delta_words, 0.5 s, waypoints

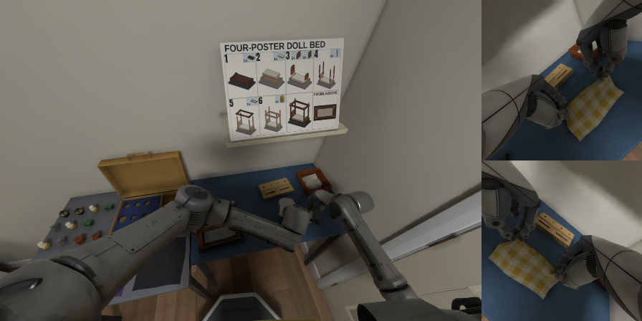R 343 719 388, -6 100 -3, -38 1 93, 0, tips 19 50 132, 26 60 135, 7 57 134, -11 46 60. L 213 720 354, 6 100 0, 0 0 -100, 0, tips 19 -51 131, 26 -63 136, 6 -58 134, -11 -47 60. Base. Head -4 45. Camera 784, 0 71 71, 100 0 0

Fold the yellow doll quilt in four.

R right 4 up 25 near 15 ccw 1t501514494i497489495m499492496r500500500 L right 2 up 25 near 9 ccw 2t501487494i497513495m500507496r500500500 B500500500
